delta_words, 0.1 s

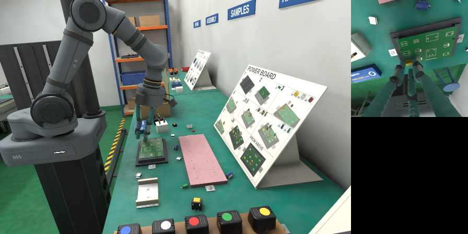R -152 353 723, -28 96 -2, 57 14 -81, 22. Base. Camera 396, -3 36 93, 100 7 0

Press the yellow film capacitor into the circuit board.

R left 1 tipaway 0 open 14 B500500500
